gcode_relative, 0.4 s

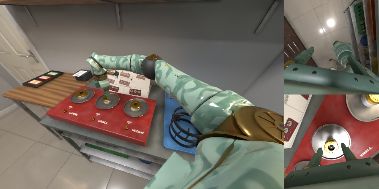R 628 -185 131, 0 0 -100, -99 13 0, 60. L 357 355 283, 0 0 -100, 0 -100 0, 110. Base. Head -41 40. Camera 133 -54 518, 58 -50 -64, -65 -76 0

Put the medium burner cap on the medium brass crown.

T1 G91 G1 X-42.5 Y-72.0 Z2.7 A0.2 B0.3 C0.5 S60.0
